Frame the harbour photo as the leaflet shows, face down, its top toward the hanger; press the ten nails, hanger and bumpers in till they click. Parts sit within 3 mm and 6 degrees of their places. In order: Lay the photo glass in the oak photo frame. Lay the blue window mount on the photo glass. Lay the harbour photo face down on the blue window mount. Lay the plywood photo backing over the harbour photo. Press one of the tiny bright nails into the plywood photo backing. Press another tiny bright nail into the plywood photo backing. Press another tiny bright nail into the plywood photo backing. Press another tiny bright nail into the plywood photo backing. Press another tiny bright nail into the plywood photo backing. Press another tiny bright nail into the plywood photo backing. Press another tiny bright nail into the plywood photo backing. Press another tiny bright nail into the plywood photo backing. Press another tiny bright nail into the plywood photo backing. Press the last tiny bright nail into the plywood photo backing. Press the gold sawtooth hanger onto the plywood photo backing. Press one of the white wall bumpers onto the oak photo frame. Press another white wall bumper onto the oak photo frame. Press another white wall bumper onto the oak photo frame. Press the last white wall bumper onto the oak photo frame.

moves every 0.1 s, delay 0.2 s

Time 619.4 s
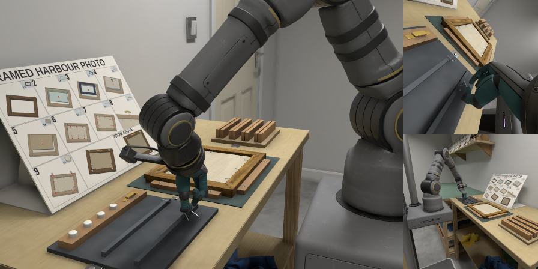C516 R495582411500600500542500591003t515528591i515552592m505537562e544484403

hold
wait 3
R500500500
R500501500
R500503499
R499505498501500500500
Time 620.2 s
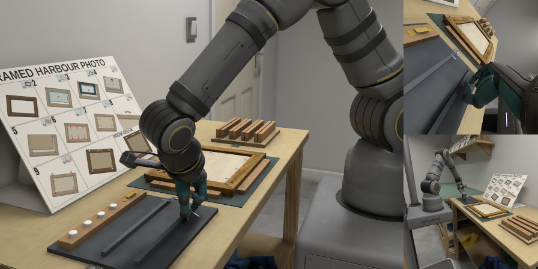C516 R495583411500600499542501591003t515528591i515552592m505537562e543485403

R499508499
R500509499
R500509501
R500506501
R500504501
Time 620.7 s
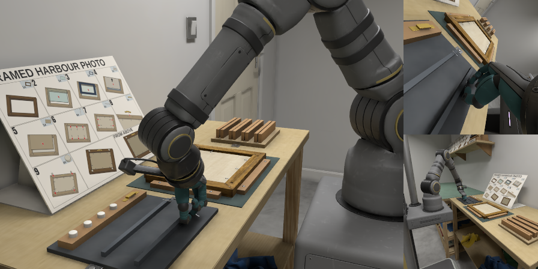C516 R495586410500600500542500591003t515528591i515551591m505537562e541486402

hold
hold
Rt500504500i500497502
hold
Rt500504500i500497501
Rt500504500i501496501
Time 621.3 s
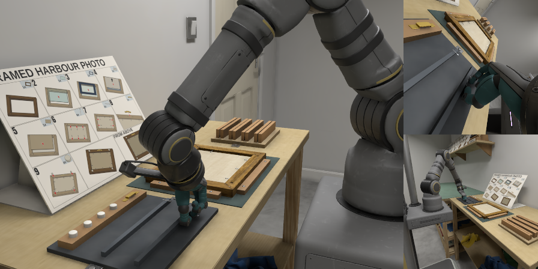C516 R495587410500600501542499591001t515530591i515550591m505537562e541486402

hold
Rt500504500i501496500
Ri500495500
Rt500501499i500498499
R503503499t500503498i501495498m500500497
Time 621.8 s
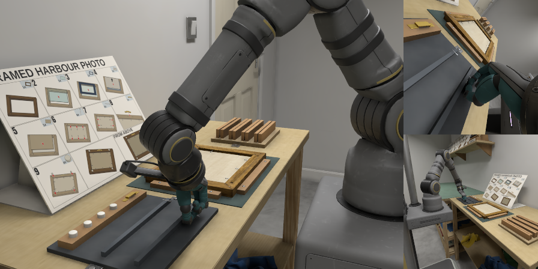C516 R495587410500600501542499591000t515535591i516547592m505537562e541486402

R512503495t500502498i501496498
R516503493
Rm500500497
R507500498i500499499
Rt500504498i500497498
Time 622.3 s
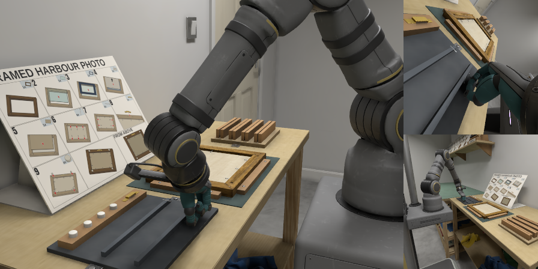C516 R498587409500600501542499591000t515535590i516544591m505537559e543485402

Rt500503499i500498499
Rt500499500i500501500m500500502
Rt500494500i499506500
Rt500492501i499507501
Rt500494500m500500502
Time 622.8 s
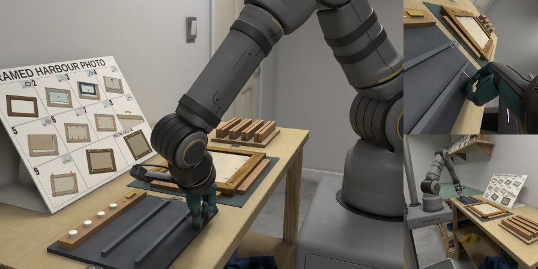C516 R499587408500600500542500591000t514534590i516546591m505537559e543485402

Rm500500502
Rt500497500
Rt500499500i499502500m500500502
R498500502
R494500504
R492500505t500505500i500496501
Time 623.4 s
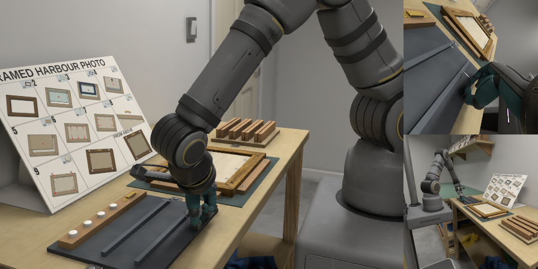C516 R499587408500600500542500591004t514527590i515551591m505536562e543485402

R493500504
Rt500505500i500496500
Rt500503500i500495500
Rt500503500
Rt500503500i500495500
